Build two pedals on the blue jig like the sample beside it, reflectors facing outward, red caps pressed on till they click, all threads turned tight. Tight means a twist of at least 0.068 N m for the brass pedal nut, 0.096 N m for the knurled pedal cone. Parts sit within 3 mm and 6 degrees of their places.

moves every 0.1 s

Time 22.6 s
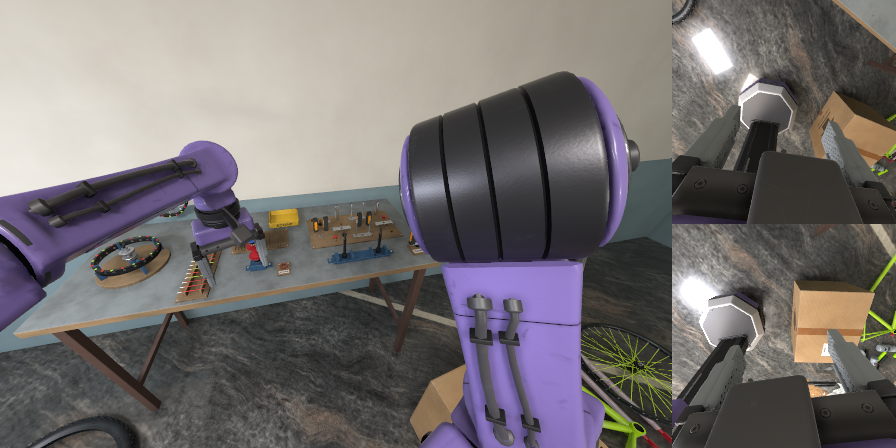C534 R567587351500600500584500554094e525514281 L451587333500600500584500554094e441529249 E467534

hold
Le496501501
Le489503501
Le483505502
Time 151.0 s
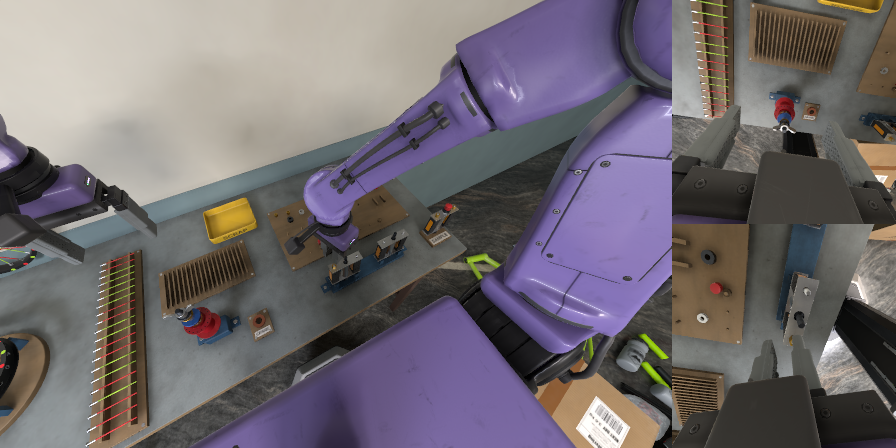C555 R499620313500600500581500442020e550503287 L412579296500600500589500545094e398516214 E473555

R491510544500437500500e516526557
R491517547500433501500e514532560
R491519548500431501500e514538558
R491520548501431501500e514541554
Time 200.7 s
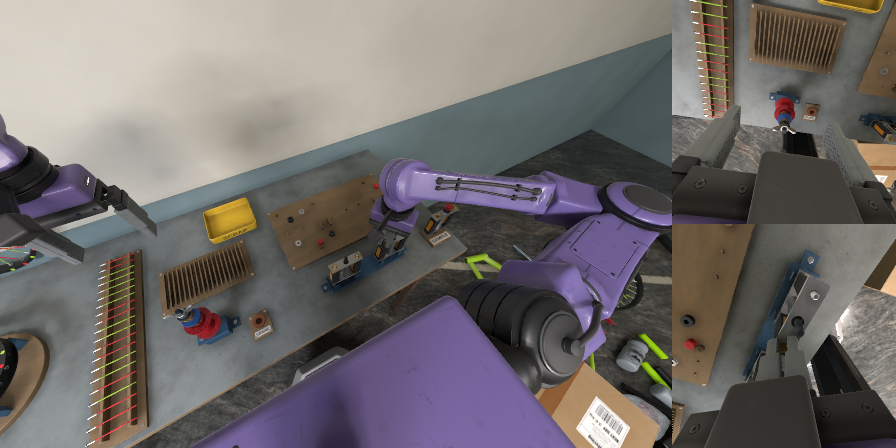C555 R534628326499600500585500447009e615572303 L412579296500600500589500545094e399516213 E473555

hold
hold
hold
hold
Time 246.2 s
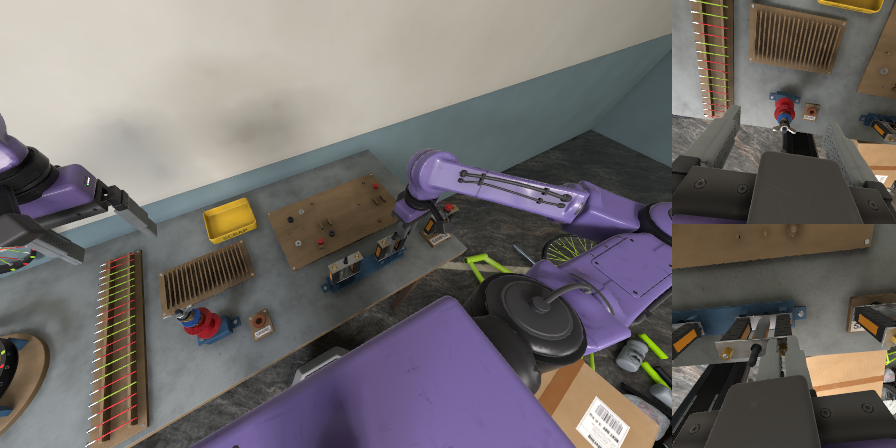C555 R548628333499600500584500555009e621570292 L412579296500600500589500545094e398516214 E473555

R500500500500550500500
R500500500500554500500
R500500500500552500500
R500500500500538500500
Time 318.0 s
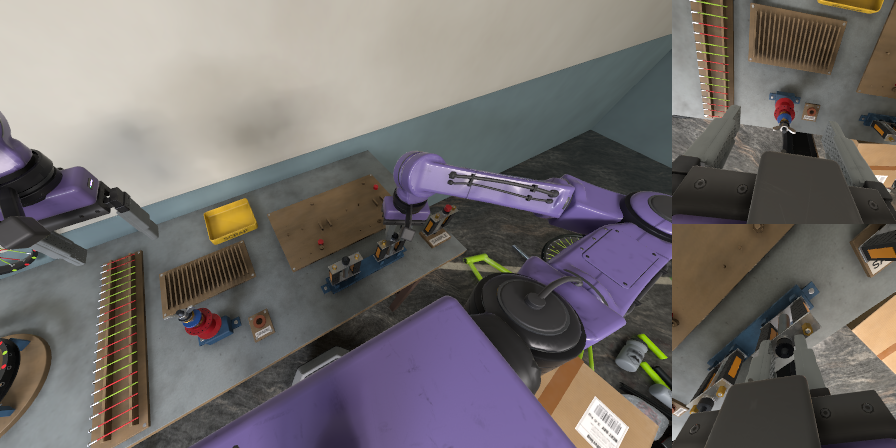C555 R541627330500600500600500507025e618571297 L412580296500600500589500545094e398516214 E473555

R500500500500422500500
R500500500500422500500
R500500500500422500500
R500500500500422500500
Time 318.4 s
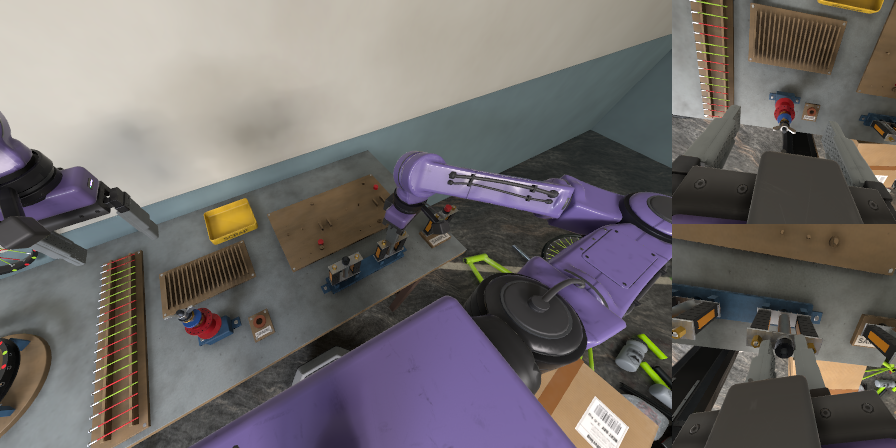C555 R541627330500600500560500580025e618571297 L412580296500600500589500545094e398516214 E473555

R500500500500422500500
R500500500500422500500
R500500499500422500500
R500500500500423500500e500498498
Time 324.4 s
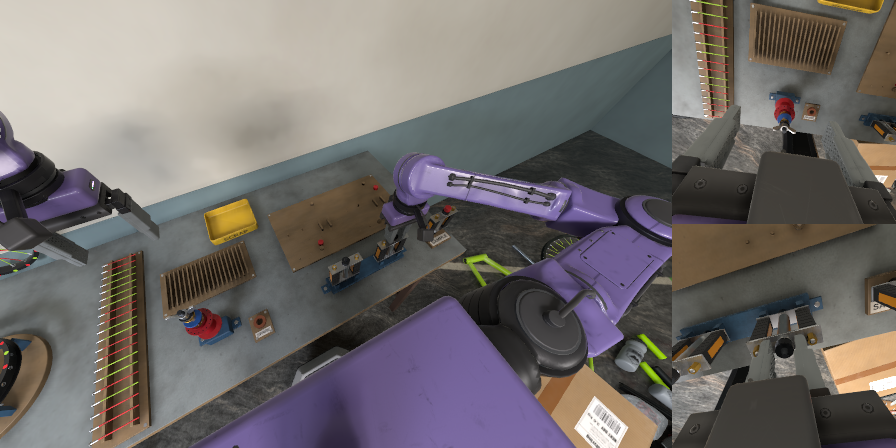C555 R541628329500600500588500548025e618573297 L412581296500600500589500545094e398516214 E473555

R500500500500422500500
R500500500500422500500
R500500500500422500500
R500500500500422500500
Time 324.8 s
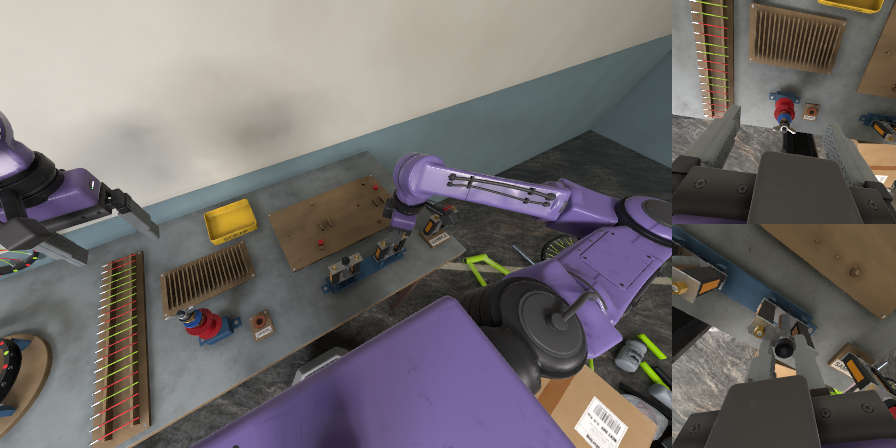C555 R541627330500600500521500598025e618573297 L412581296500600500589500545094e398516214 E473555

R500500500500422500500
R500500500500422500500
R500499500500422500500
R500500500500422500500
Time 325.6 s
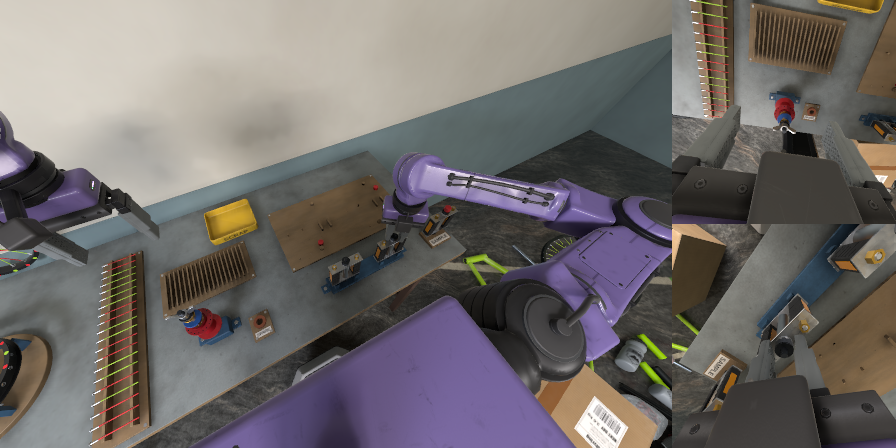C555 R541628330500600500401500517025e618574298 L412581296500600500589500545094e398516214 E473555

R500500500500423501500
R500500499500437500500
R500500500500460500500
hold
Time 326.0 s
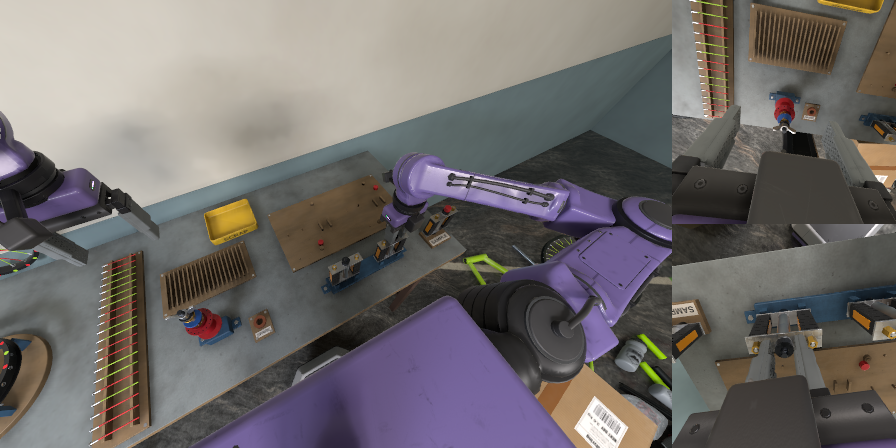C555 R541628330500600500416500446025e618574298 L412581296500600500589500545094e398516214 E473555

R500500500
hold
hold
R500500500500500501486
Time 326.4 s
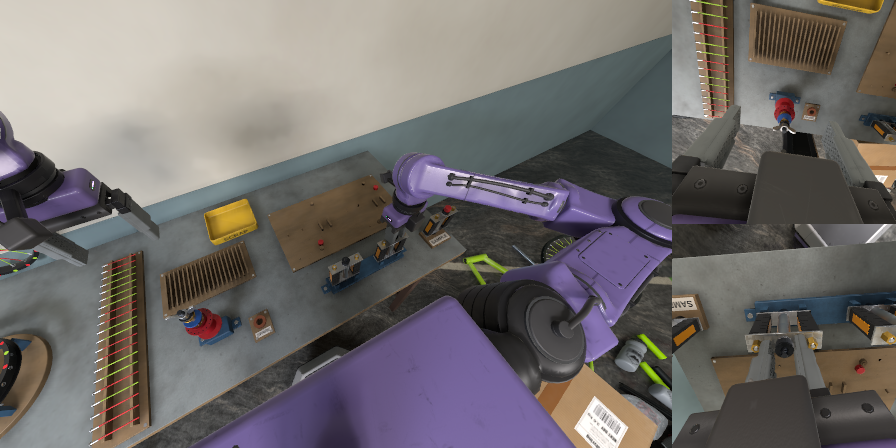C555 R541628330500600500418500443023e618574298 L412581296500600500589500545094e398516214 E473555

hold
hold
hold
hold
R500500500500514500500
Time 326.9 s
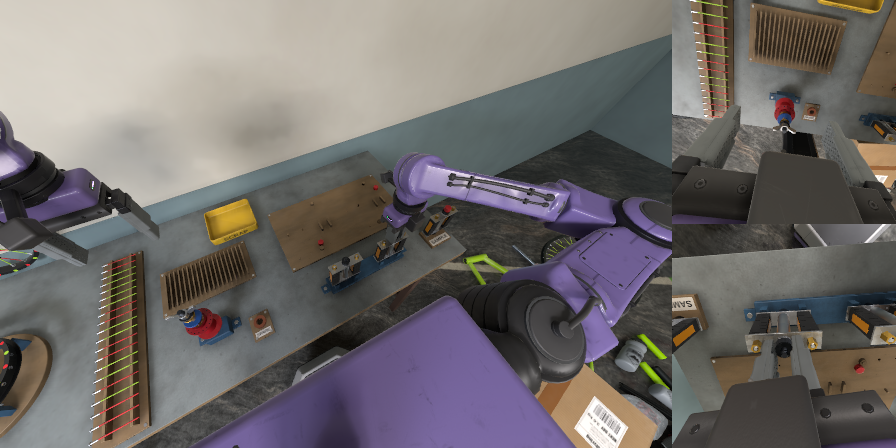C555 R541628330500600500418500443019e618574297 L412581296500600500589500545094e398516214 E473555

R500500500500536500500
R500500500500555500500
R500500500500566500500
R500500500500571500500
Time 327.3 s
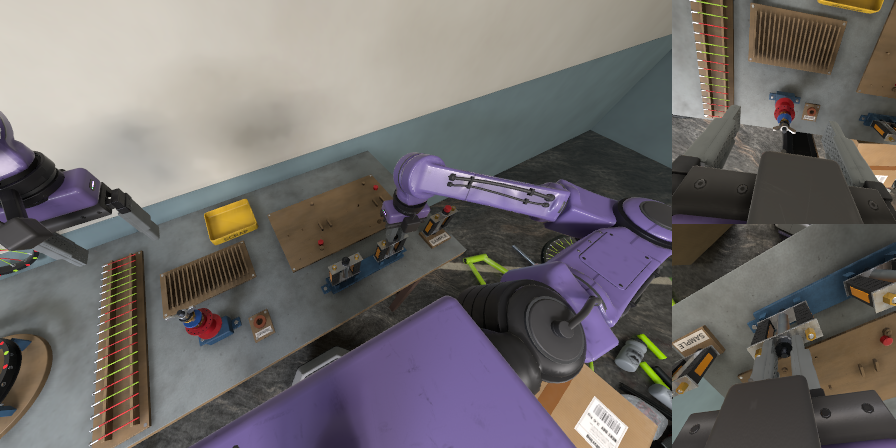C555 R541628330500600500402500478019e618574297 L412581296500600500589500545094e398516214 E473555

R500500500500572500500
R500500500500573500500
R500500500500573500500
R500500500500573500500
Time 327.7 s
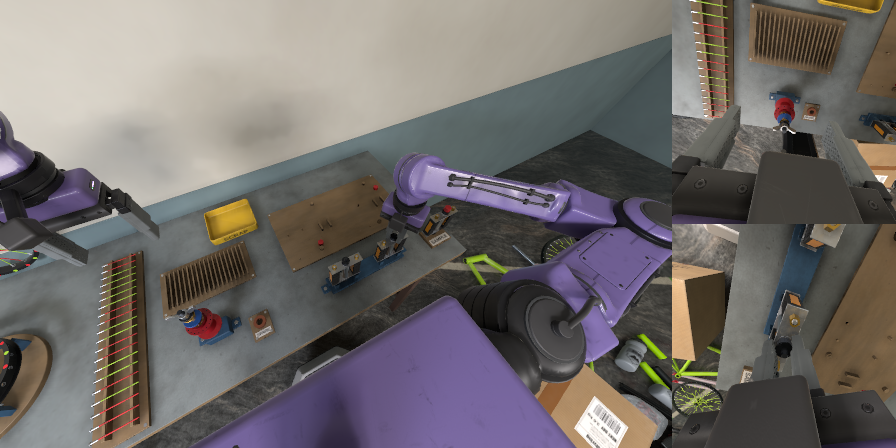C555 R541628330500600500416500554019e618574297 L412581296500600500589500545094e398516214 E473555

R500500500500573500500
R500500500500573500500
R500500500500573500500
R499500500500573500500
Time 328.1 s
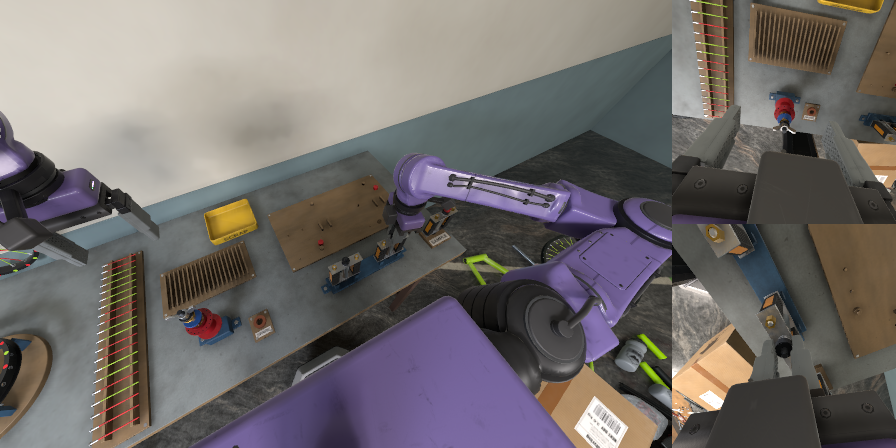C555 R541628329500600500490500600019e618574297 L412581296500600500589500545094e398516214 E473555

R499500500500573500500
R499500500500569500500
R499500500500562500500
R500500500500552500500
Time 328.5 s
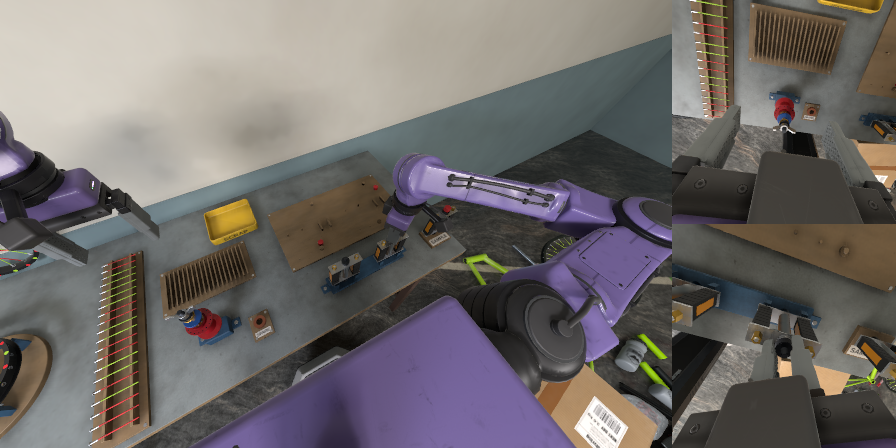C555 R541628329500600500555500583019e618574297 L412581296500600500589500545094e398516214 E473555

R500500501500542500500
R500500501500535500500
R500500501500531500500
R500500501500529500500
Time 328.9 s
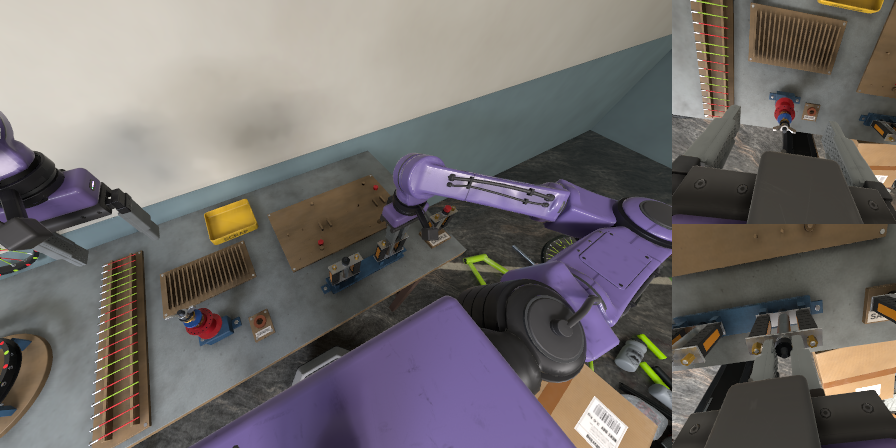C555 R541628329500600500589500545019e618574298 L412581296500600500589500545094e398516214 E473555

R500500501500528500500
R500500501500528500500
R500500501500528500500
R500500501500525500500
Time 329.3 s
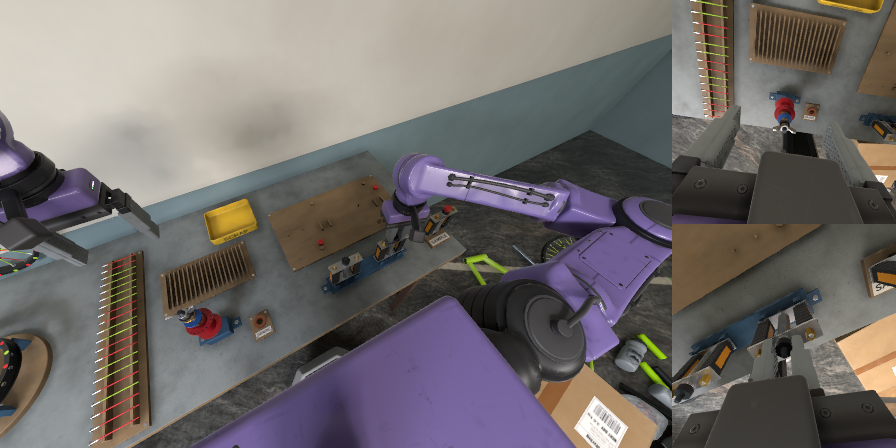C555 R541628329500600500598500520019e618574298 L412581296500600500589500545094e398516214 E473555

R500500501500520500500
R500500501500515500500
R500500500500499500500
hold
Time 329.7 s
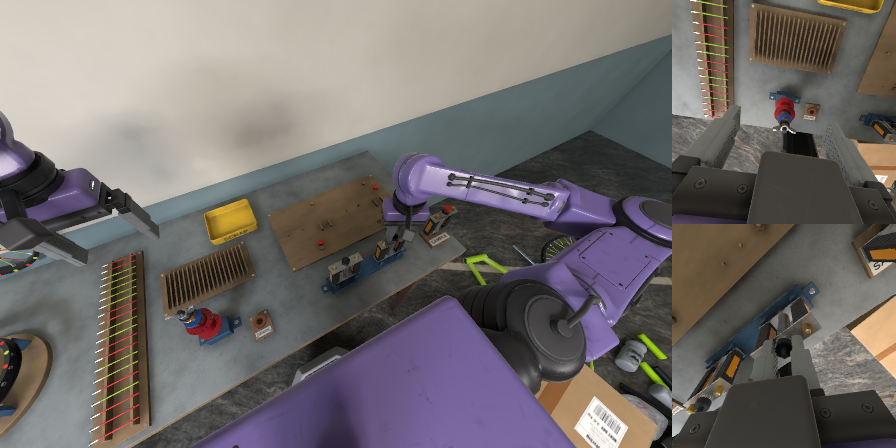C555 R541628329500600500600500499019e618574298 L412581296500600500589500545094e398516214 E473555

hold
hold
hold
R500500500500499500510
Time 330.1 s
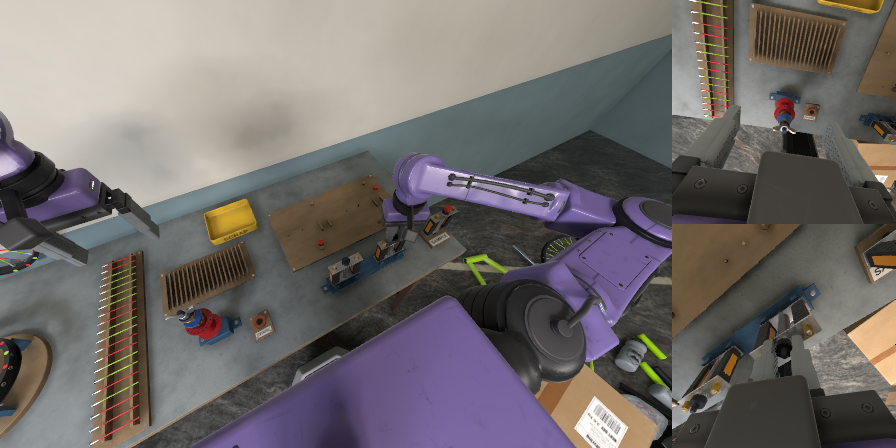C555 R541628329500600500600500504019e618574297 L412581296500600500589500545094e398516214 E473555

R500500500500499500509
hold
hold
hold
R498492500
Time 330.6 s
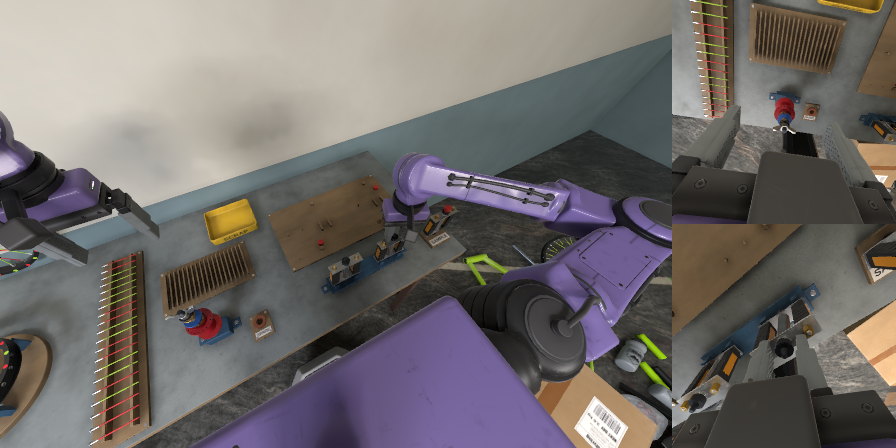C555 R541628329500600500600500505028e618574297 L412581296500600500589500545094e398516214 E473555

R495482501
R483478504500499500500
R469480507500498500500
R452492510500496500500
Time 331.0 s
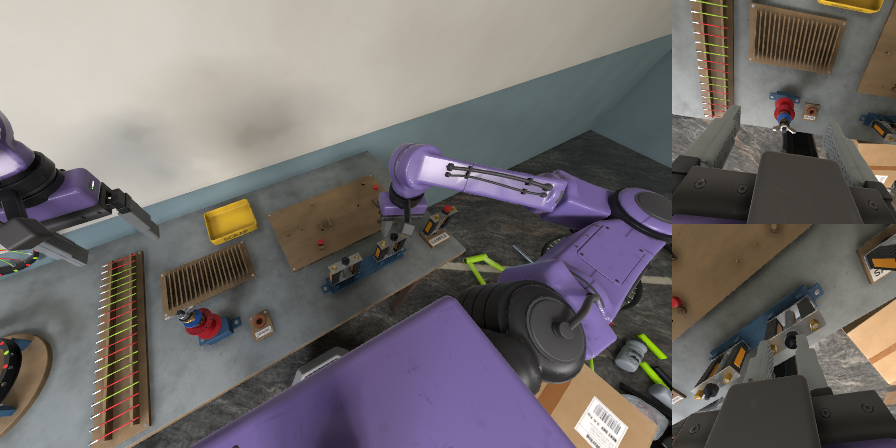C555 R536622331500600500600500506028e615572303 L412581296500600500589500545094e398516214 E473555

R440505512500495500500
R433516513500494500500
R431522514500493500500e440491552
R430526514500493501500
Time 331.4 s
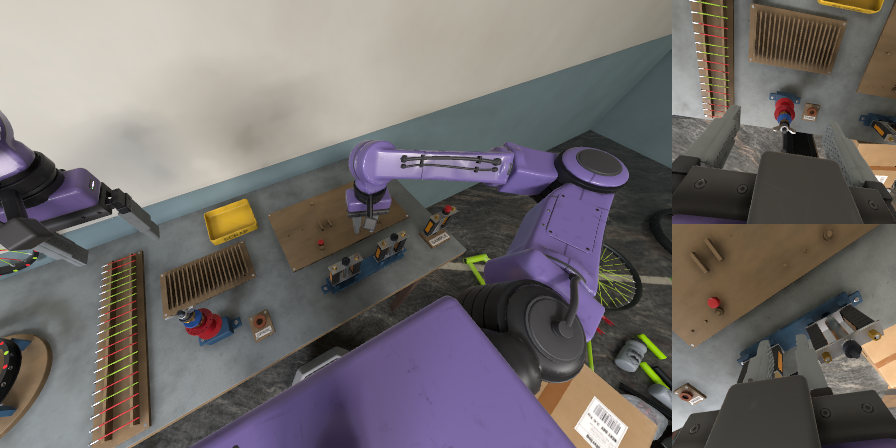C555 R517625335501600500599499512028e599566320 L412581296500600500589500545094e398516214 E473555

R430528514500492501500
R434534513501493502500
R442541511501493501500e441516525
R457544508501494501500 Le500500500
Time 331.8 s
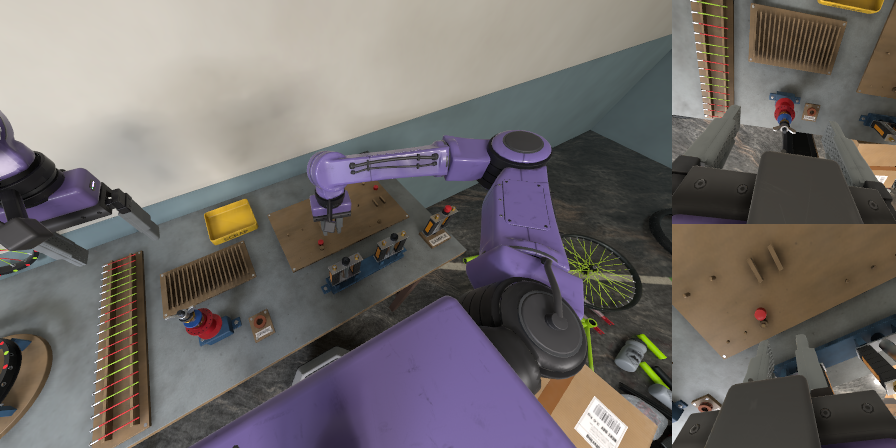C555 R496635339501600499598499520028e578567332 L412581296500600500589500545094e398516214 E473555

R473542505501495501500
R487534502
R495523501
R499514500500499501500
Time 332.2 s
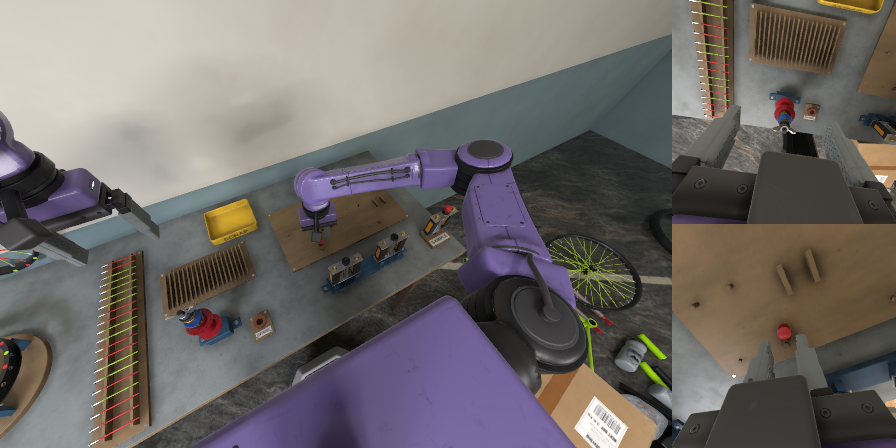C555 R489646340501600500597499524028e571573334 L412581296500600500589500545094e398516214 E473555

hold
R500503500
hold
hold
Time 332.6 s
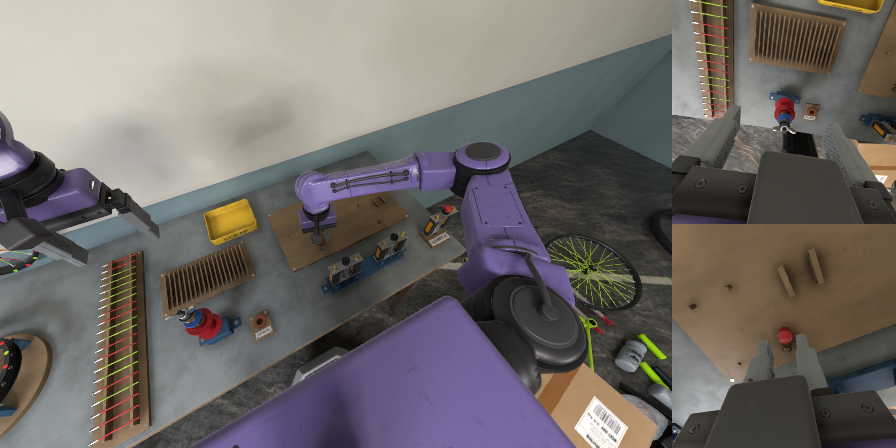C555 R489648340500600500597500524028e571574334 L412581296500600500589500545094e398516214 E473555

R500507501
R501514502500501500500
R501518502
R500517502
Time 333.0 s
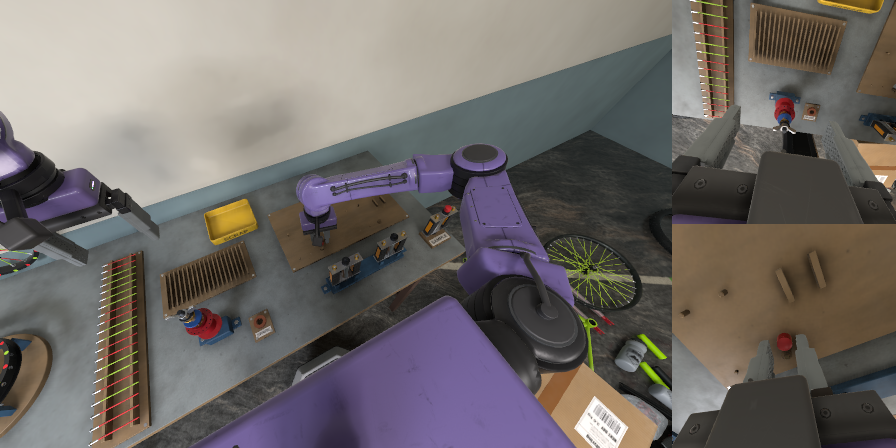C555 R490652341500600500597500523028e570575334 L412581296500600500589500545094e398516214 E473555

R500512500
hold
hold
hold
hold
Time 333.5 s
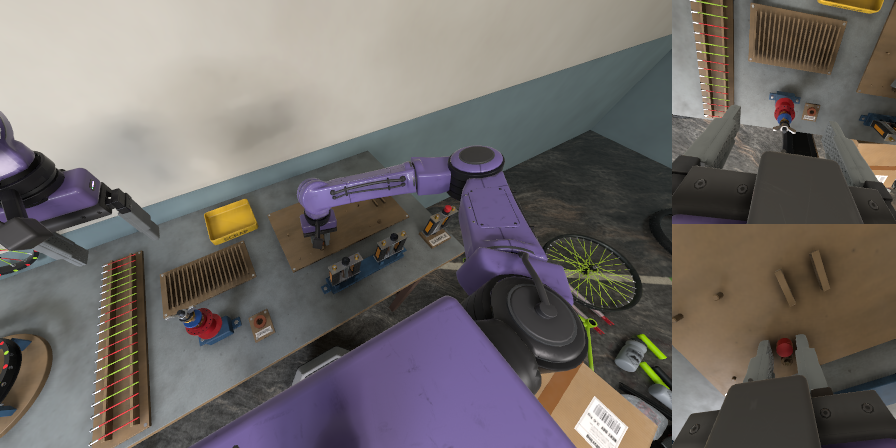C555 R489654341500600500597500523028e570577334 L412581296500600500589500545094e398516214 E473555

R500500500500500500482
hold
hold
hold
R500494500
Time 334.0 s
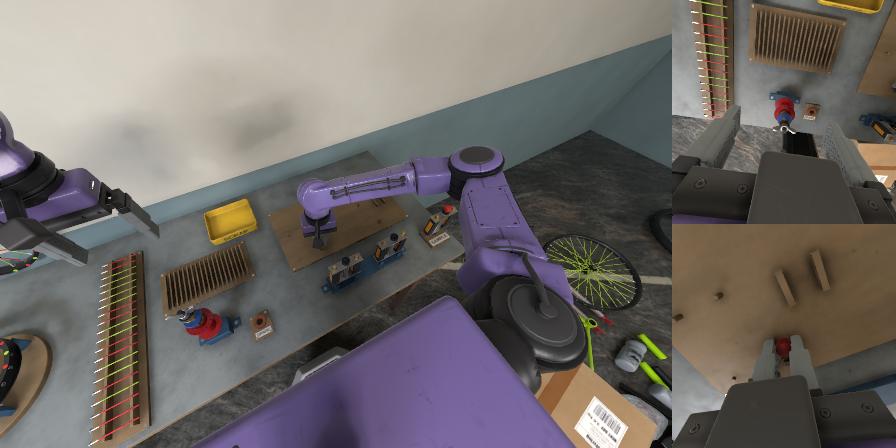C555 R489654341500600500597500523017e570577334 L412581296500600500589500545094e398516214 E473555

R501484499
R503471496500493500500
R506459491500480500500e512486498
R509453485500464500500e515487496
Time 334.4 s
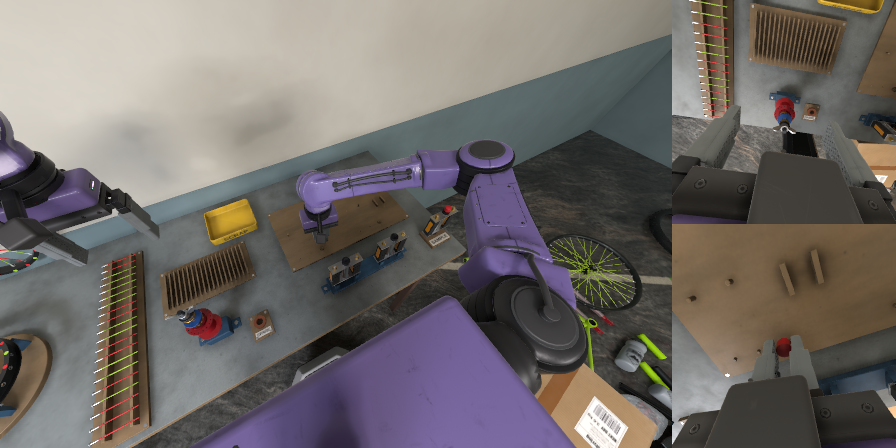C555 R491645339500600500594500534017e572573334 L412581296500600500589500545094e398516214 E473555

R513453479500451500500e520488494
R516455474500443500500e522487493
R520460469500439500500e521491492
R522463465500437499500e524492491
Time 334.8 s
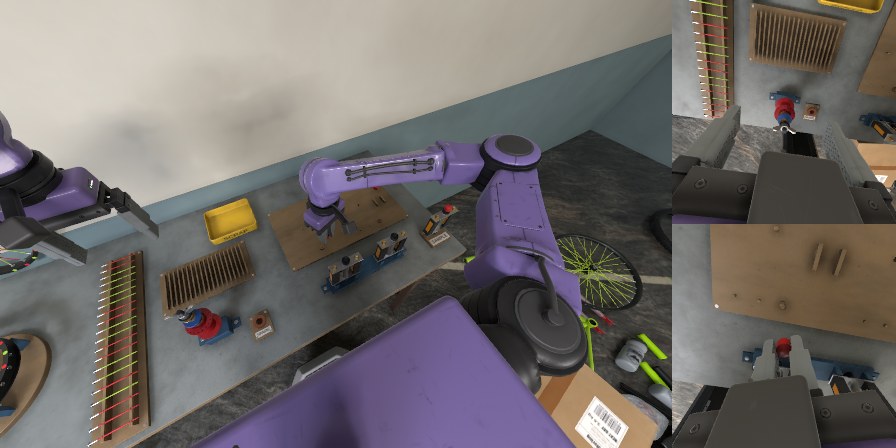C555 R496631331499600500557500582017e579569332 L412581296500600500589500545094e398516214 E473555

R524466463500436499500e522494491 Le499499500
R525469461500436499500e522495490
R525470460499436499500e522495490
R523477462499440499500e519497491
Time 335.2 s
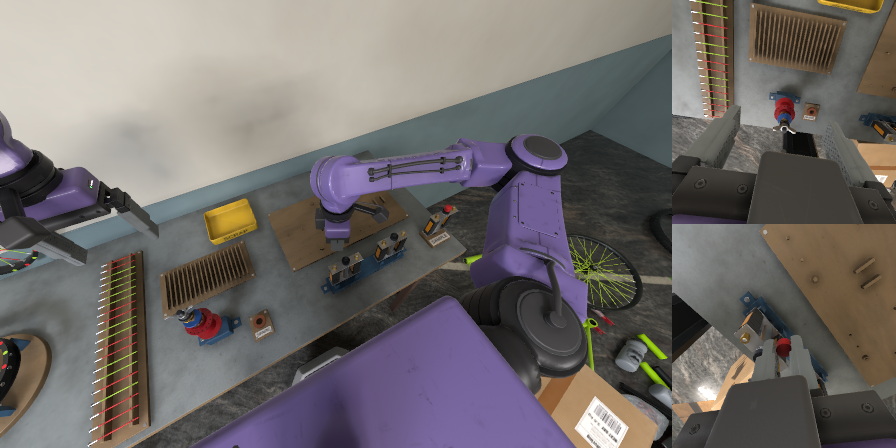C555 R503620319499600500491500600017e586567329 L412580296500600500589500545094e398516214 E473555

R520486467499449500500e516503492
R515496476500463500500
R509504485500478500500
R505507493
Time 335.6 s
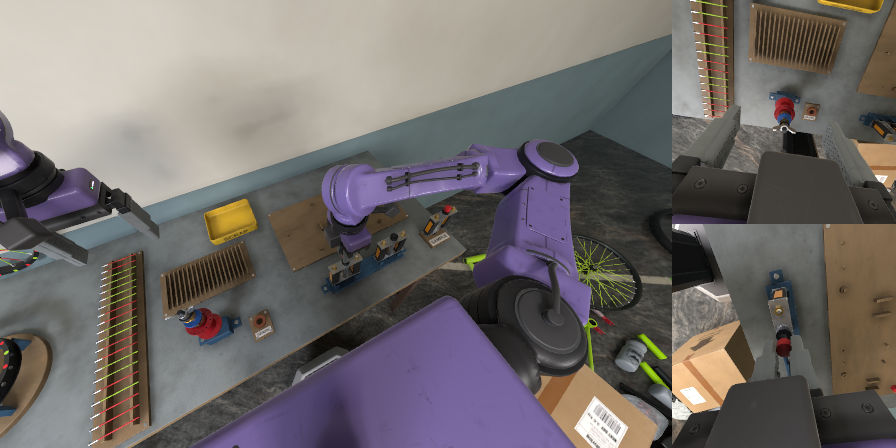C555 R508619312500600500453500588017e590569326 L412581296500600500589500545094e398516214 E473555

hold
hold
R500501500
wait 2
R500502501
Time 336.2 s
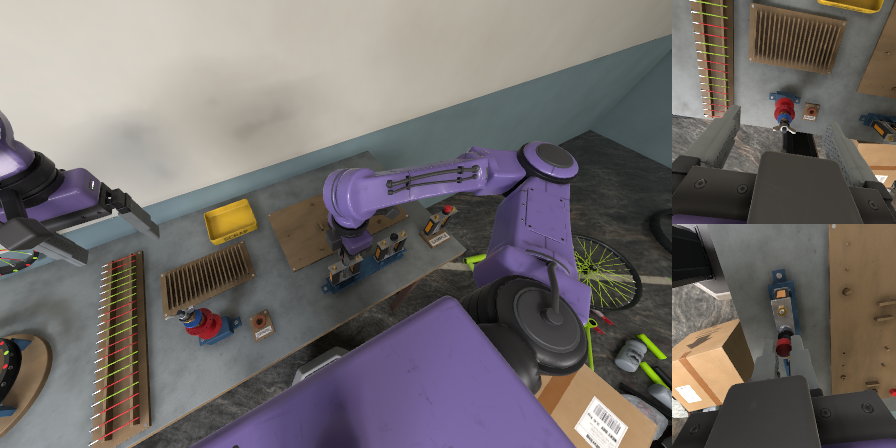C555 R508620311500600500451500587017e591569326 L412581296500600500589500545094e398516214 E473555

R500504502
R500506502
R500507501
R500506501
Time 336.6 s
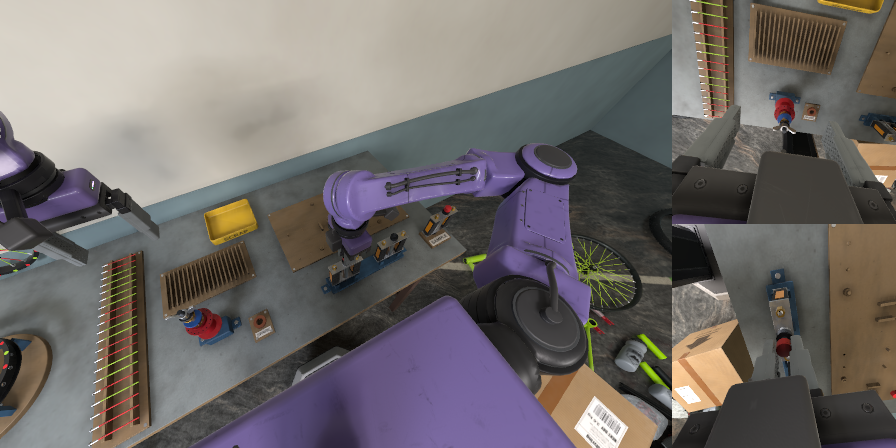C555 R508622312500600500452500588017e591570326 L412581296500600500589500545094e398516214 E473555

hold
hold
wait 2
R500502499
R500504499
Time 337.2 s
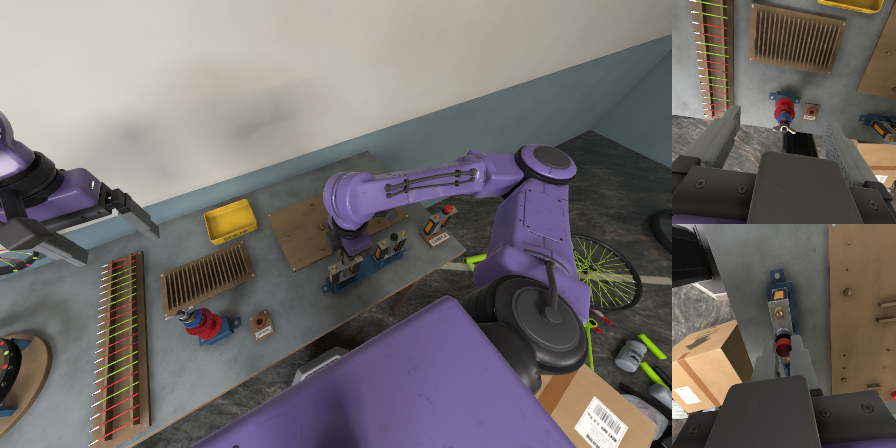C555 R508623312500600500452500588017e591570326 L412581296500600500589500545094e398516214 E473555

R500506500
R500506500
R500506500
R500506500
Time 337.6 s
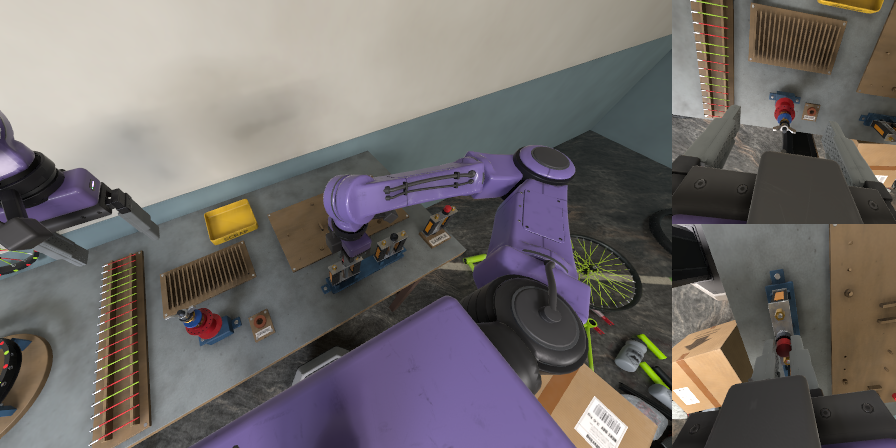C555 R508624312500600500452499587017e591571326 L412581296500600500589500545094e398516214 E473555

R500507500
hold
hold
hold
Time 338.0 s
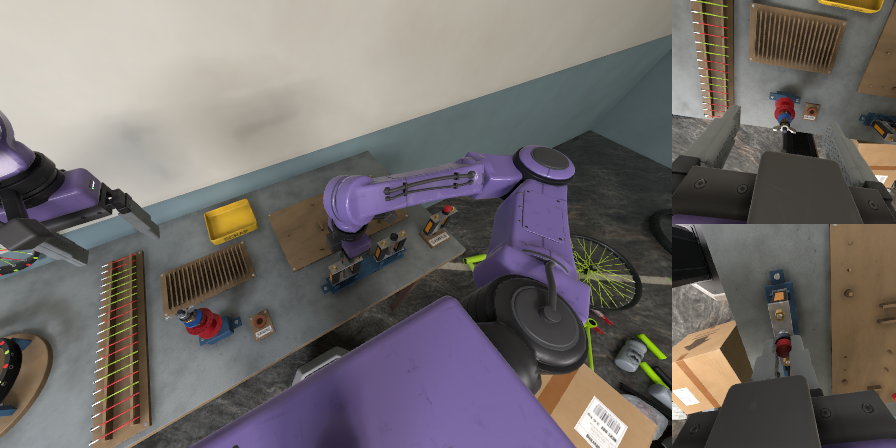C554 R508625312499600501452499587017e591571326 L412581296500600500589500545094e398516214 E473555

hold
hold
R500500501500500500500
hold
hold
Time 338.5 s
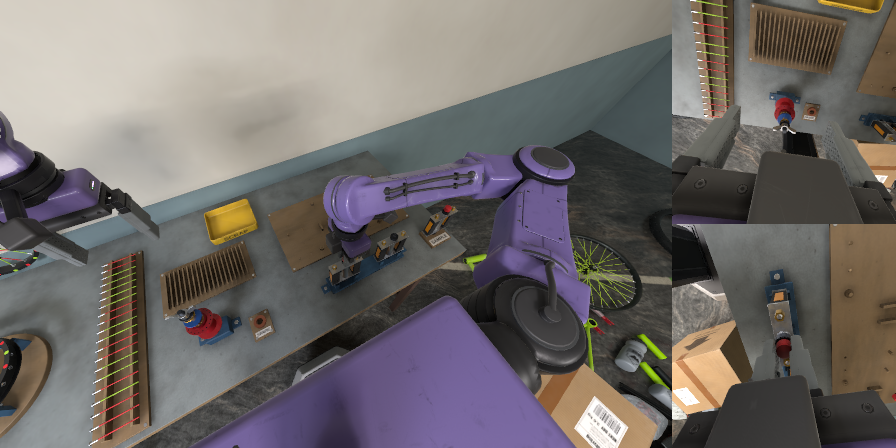C555 R508625312499600501451499587017e591571326 L412581296500600500589500545094e398516214 E473555

hold
hold
R500500500500500500511
hold
hold
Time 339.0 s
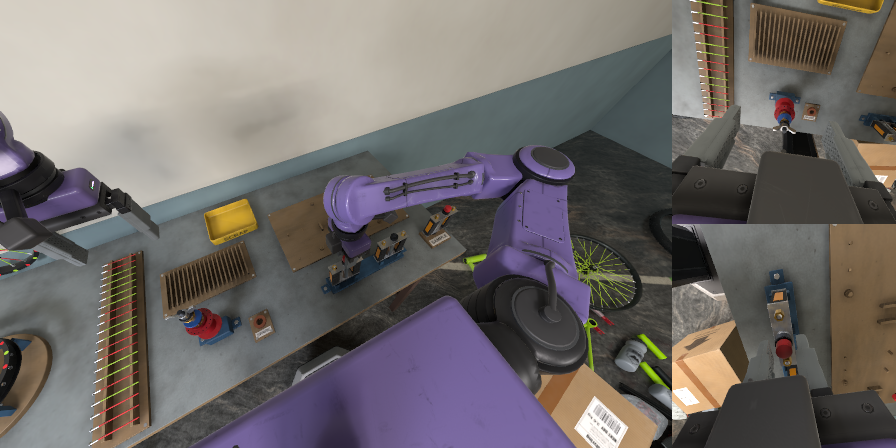C555 R508625312499600500451499587028e591571326 L412581296500600500589500545094e398516214 E473555

hold
R500499500
R500495499
R500491499
R500488499
R500488500
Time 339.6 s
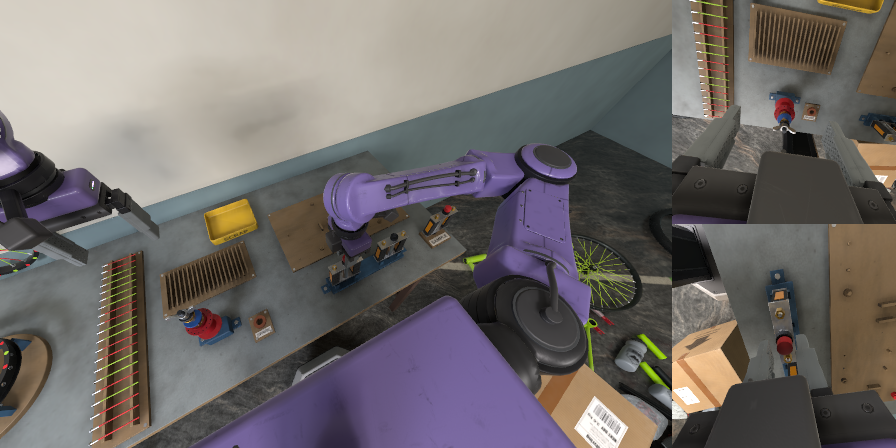C555 R508623312499600500451499587028e591570326 L412581296500600500589500545094e398516214 E473555

R500491500
hold
R500498500499500499500
hold
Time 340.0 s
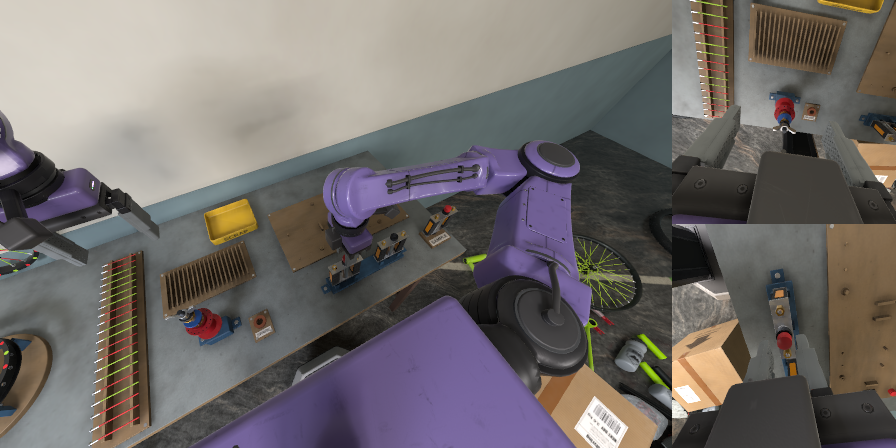C555 R508620312500600500451500587028e591569326 L412581296500600500589500545094e398516214 E473555

hold
R500500500500500500500
R500500500500500500472
hold
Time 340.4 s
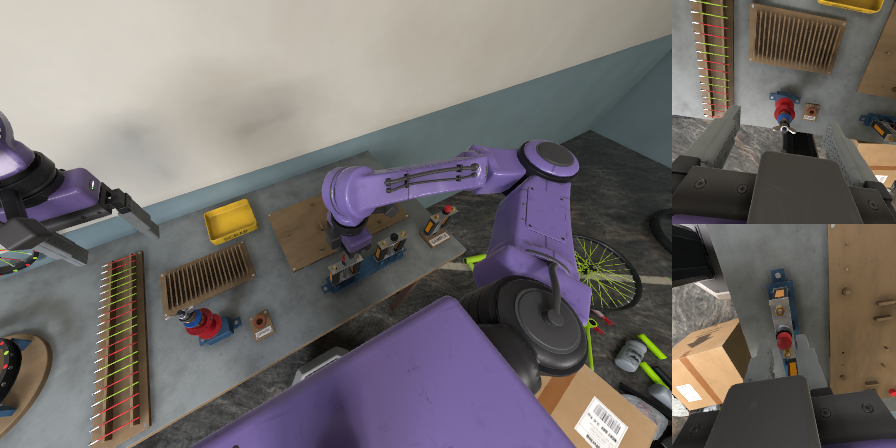C555 R508620312500600500451500587027e590569326 L412581296500600500589500545094e398516214 E473555

hold
hold
R500501500
R500503500
R500505499
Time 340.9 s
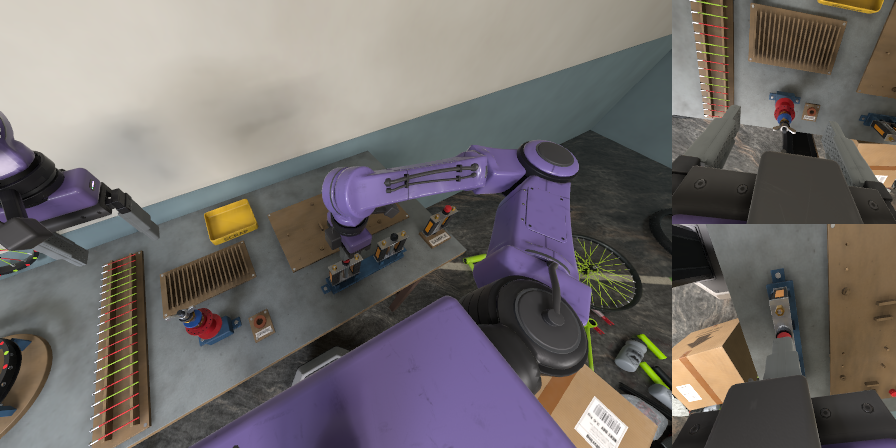C555 R508621312500600500451500587000e590569326 L412581296500600500589500545094e398516214 E473555

R500507499
R500507500
R500507500
R500508500
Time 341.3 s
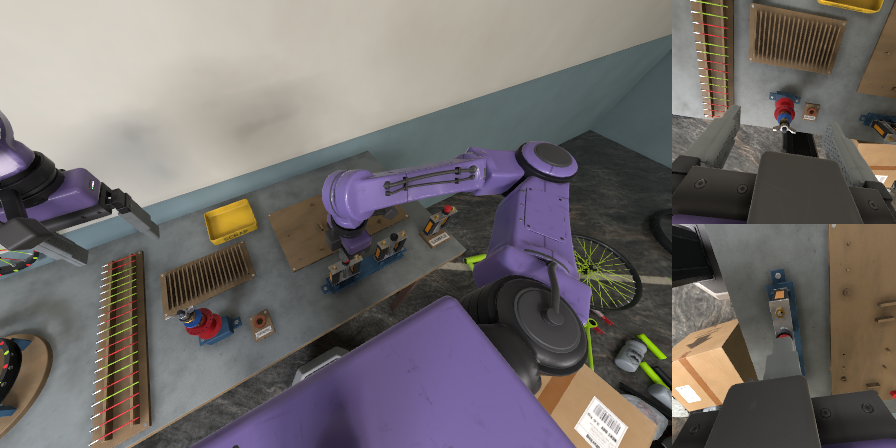C555 R508622312500600500451500587000e590569327 L412581296500600500589500545094e398516214 E473555

R500509500500500500500
R501510500
hold
hold
